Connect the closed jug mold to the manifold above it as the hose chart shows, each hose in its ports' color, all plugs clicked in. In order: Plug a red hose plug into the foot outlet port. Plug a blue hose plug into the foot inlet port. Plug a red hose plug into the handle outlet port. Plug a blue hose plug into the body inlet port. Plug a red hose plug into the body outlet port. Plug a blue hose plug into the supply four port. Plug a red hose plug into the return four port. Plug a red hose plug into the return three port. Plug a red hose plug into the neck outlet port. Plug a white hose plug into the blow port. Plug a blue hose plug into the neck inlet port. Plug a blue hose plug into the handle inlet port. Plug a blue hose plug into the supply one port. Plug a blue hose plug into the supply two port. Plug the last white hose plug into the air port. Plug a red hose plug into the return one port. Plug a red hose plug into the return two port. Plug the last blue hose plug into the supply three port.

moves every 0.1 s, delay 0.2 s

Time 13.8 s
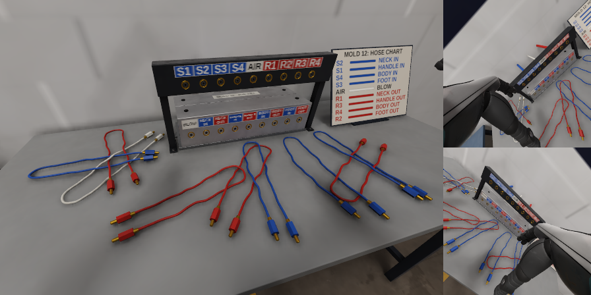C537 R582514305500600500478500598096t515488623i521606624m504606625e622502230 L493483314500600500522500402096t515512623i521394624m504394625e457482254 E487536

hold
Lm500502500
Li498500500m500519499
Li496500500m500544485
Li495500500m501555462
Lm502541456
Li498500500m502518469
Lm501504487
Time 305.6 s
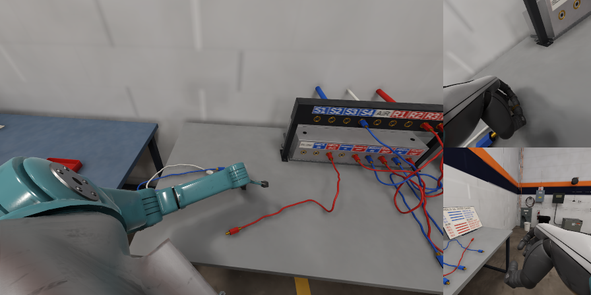C542 R646597213530570564595475483017t517524606i517569608m506543574e563585131 L525658368514599502494503400000t518461605i520444607m507455563e451606311 E542542

L519501502500510500500
L517501501500508500500
L513501500
L508500500
L503501500
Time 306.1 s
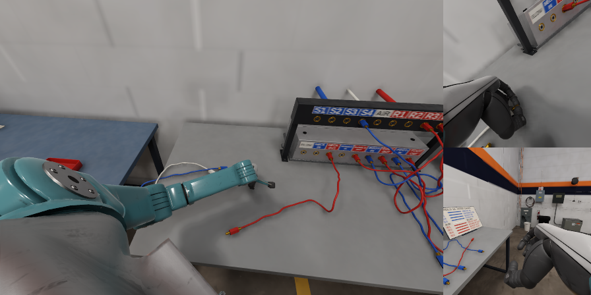C542 R646597213530570564595475483017t517524606i517569608m506543574e563585131 L535658369514599500479502402000t518461605i520444607m507455563e457604313 E542542

L501500500500500499500
L500500500
hold
hold
hold
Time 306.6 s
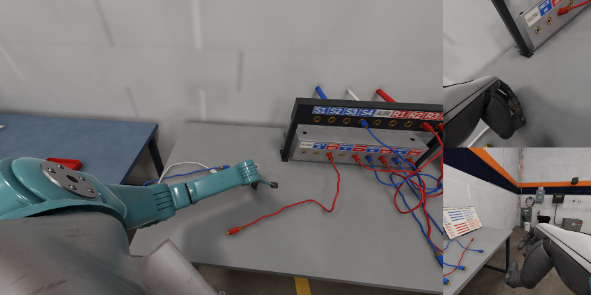C542 R646597213530570564595475483017t517524606i517569608m506543574e563585131 L536658369514599499479503402000t518461605i520444607m507455563e458604313 E542542

Lt501494497i500506497
Lt500498499i500502499
Lt500501500i500499500
Lt500501500
Lt500502500i500498500
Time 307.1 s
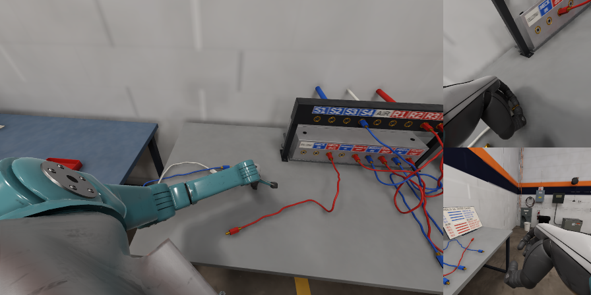C542 R646597213530570564595475483017t517524606i517569608m506543574e563585131 L536659369514599499479503402000t518463606i519443607m507455563e458604313 E542542

Lt500503500i500498499
Lt500507501i500493500m500501502
Lt500509501i499491500m500502506
Lt499508502m500502507
Lt499504500m500501507
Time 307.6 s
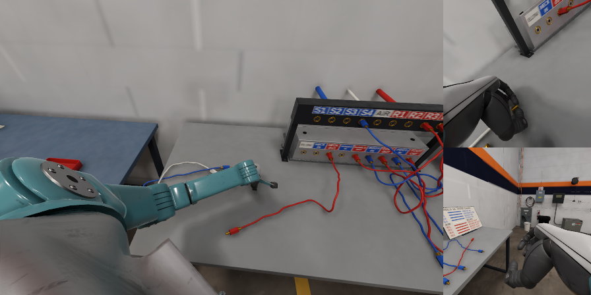C542 R646597213530570564595475483017t517524606i517569608m506543574e563585131 L536659369514599499479503402008t518469606i519436607m507456565e457604313 E542542

Lm500500506
Li499500500
hold
hold
L500500500m499500501
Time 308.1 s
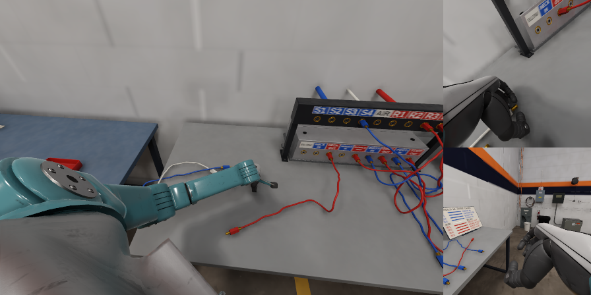C542 R646597213530570564595475483017t517524606i517569608m506543574e563585131 L536658369514599499479503402013t517473606i517433607m507457573e458604313 E542542

L500498500
L500495500m499499502
L499491500m500499501
L497488501500500498500
L492488501500500494500e481498503
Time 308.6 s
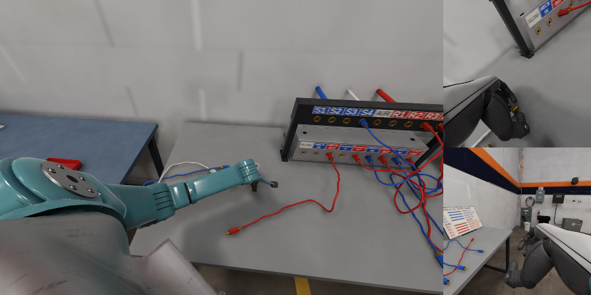C542 R646597213530570564595475483017t517524606i517569608m506543574e563585131 L536656369514599500479503402014t517473606i517433607m506456575e457604314 E542542

L486489502499500490500
L482491502499500487500
L480492503499500486500
L480493503499500485500
L482493502500500486500
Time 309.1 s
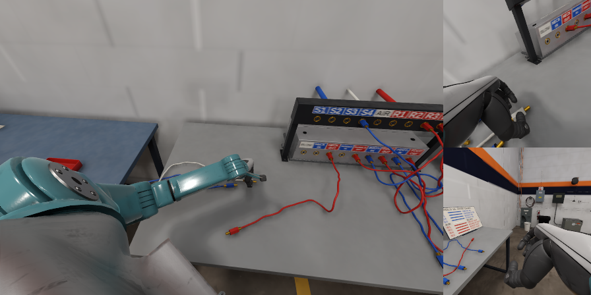C542 R646596213530570564595475483017t517524606i517569608m506543574e563585131 L529650370532595498479505402014t517473606i517433607m506456575e443603313 E542542

L486495501500500490500
L492497501500501494500
L497499501500500497500
L499500501500500499500
hold
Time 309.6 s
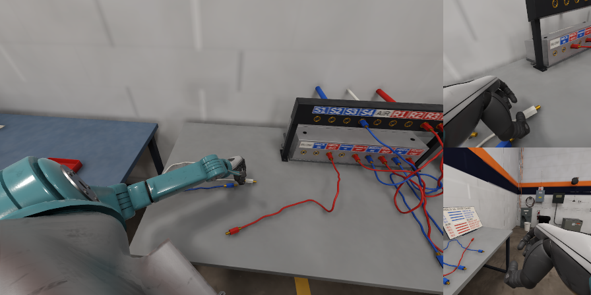C542 R646597213530570564595475483017t517524606i517569608m506543574e563585131 L524648371547588498480508402014t517473606i517433607m506456575e433602311 E542542

hold
hold
L501503499500498501500
L503507499500495503500
L506512498500491505500
L508515498501489506500
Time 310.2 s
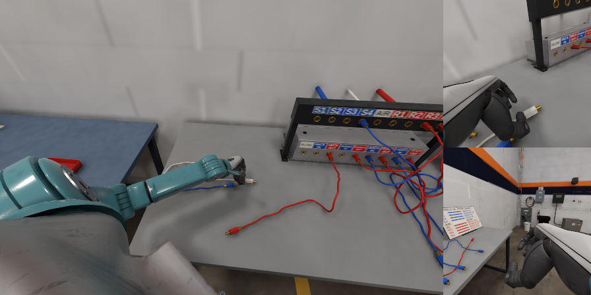C542 R646596213530570564595475483017t517524606i517569608m506543574e563585131 L524649371546589499483508402014t517473606i517433607m506456575e435603310 E542542

L508516497501492505500
L507515498500496503500
L505512499500498501500
L503508500
L501504500
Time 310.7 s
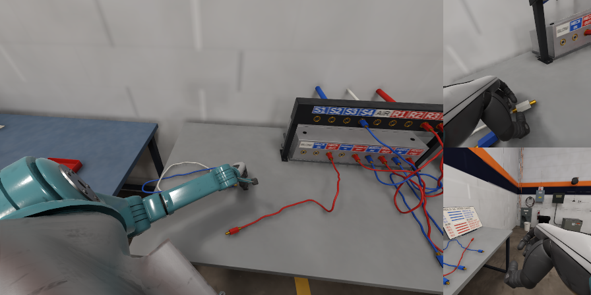C542 R646597213530570564595475483017t517524606i517569608m506543574e563585131 L527656370539592504494507400014t517473606i517433607m506456575e444608305 E542542

hold
hold
Lt500497500i500502500
Lt501495500i501505500
hold
Lt500497500i500505500
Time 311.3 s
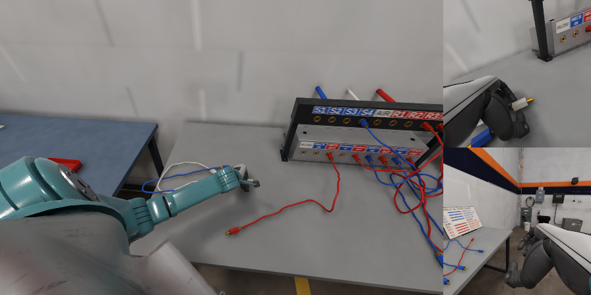C542 R646597213530570564595475483017t517524606i517569608m506543574e563585131 L528658370539592505495508400011t517471606i517434607m506456575e445608305 E542542

Li500505500
Lt500501500i499500500
Lt501494497i502508496m500500498
Lt502484491i504516490m500500497
Lt503478486i505521485m500500497
Lt502479487i504520487m500500497
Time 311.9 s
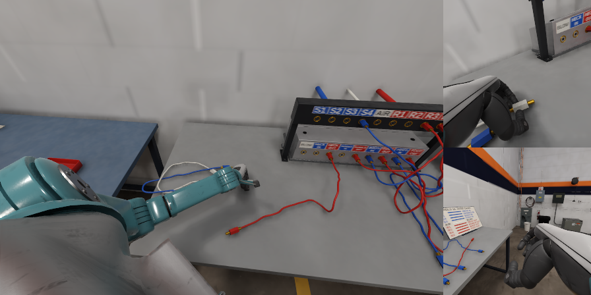C542 R646597213530570564595475483017t517524606i517569608m506543574e563585131 L528658370539592505495508400004t518467606i518440607m506456573e445608305 E542542

Lt502478488i505521488m500500497
Lt501483491i504518490m500500497
Lt500487493i503515492m500500497
Lt500486492i503516491m500500497
L500498500t501483490i504518489m500500497
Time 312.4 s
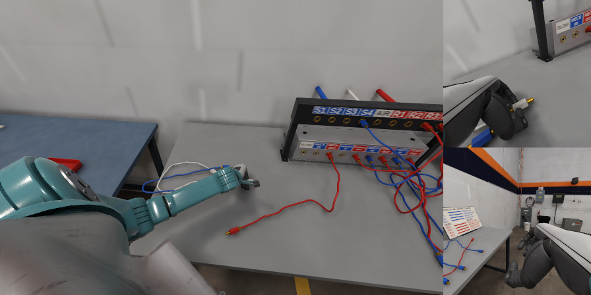C542 R646597213530570564595475483017t517524606i517569608m506543574e563585131 L528658370539592505495508400003t519466606i518439608m506456569e445608305 E542542

L500493500t501481488i504520487m500500497
L498484501i503519487m500500497
L495475501500500499500t501485491i503516490m500500497
L490465501500499497500t500489494i502512493m500500497e483492507
L486459502501499496500t500491495i502511494m500499498e479490508
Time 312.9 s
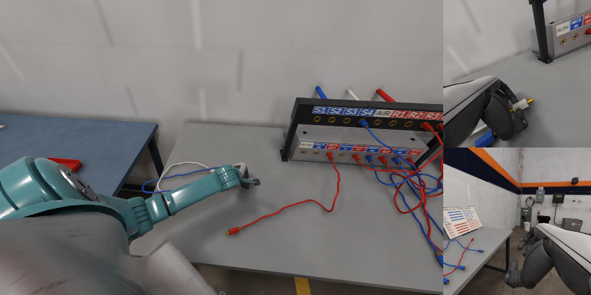C542 R646597213530570564595475483017t517524606i517569608m506543574e563585131 L527653370540592505495508400003t518466606i518440608m506456564e442607306 E542542

L483455503501499496500t500489494i502512493e477489508
L482454502500499495500t501486493i503514492m500499500e477488508
L482453503500498495500t501484491i503517490m500500501e478487508
L481453503500498495500t501482489i504519487
L481453503501499495500t502479487i503521485
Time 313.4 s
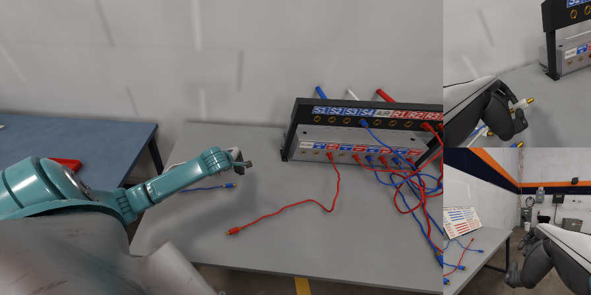C542 R646597213530570564595475483017t517524606i517569608m506543574e563585131 L519630371547588507498509400004t518467606i519440608m506455562e431602310 E542542

L481453502501499495500t502477485i503522483
L481453502500499495500
L481453503500499495500t502478486
L481453503501498495500e484482509
L482454503501498495500t502479488i504521485
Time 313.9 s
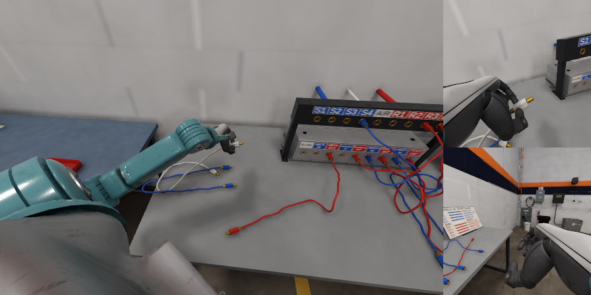C542 R646597213530570564595475483017t517524606i517569608m506543574e563585131 L509605373555583509501510401004t518466606i519440608m506455562e421594314 E542542

L483459502500499496500t502482489i504519486
L485464502500499497500t501484491i503518488
L490474502500499497500t500488493i502514491m500499499
L494484501t500491495i502511493
Lt500491495
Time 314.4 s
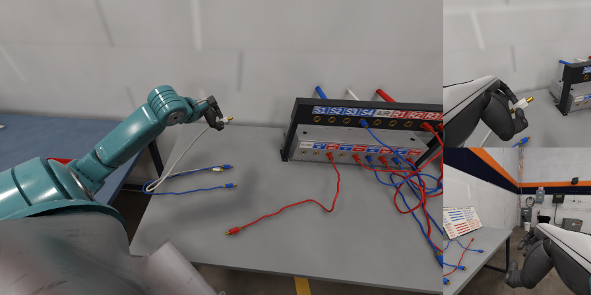C542 R646597213530570564595475483017t517524606i517569608m506543574e563585131 L500582374561579511505511401004t519466606i519440608m506455562e416586317 E542542

L499498501501500500500t502490495
hold
L500500500
hold
L499499501m500501501
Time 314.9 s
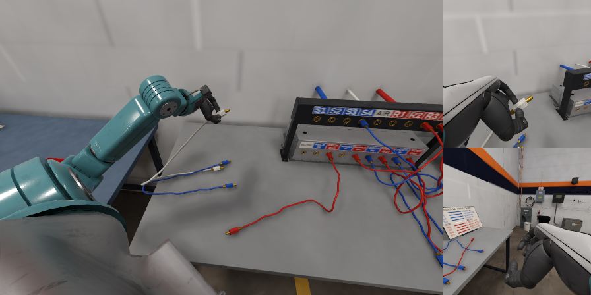C542 R646597213530570564595475483017t517524606i517569608m506543574e563585131 L499580374562578512505511401004t518467606i518440608m506454562e415586318 E542542

L496495504500497498500e495493502
L491487510500494496500e489485504
L487477515500491493500e485477506
L485467519501489490500e483469508
L485458521502487487500e481462509
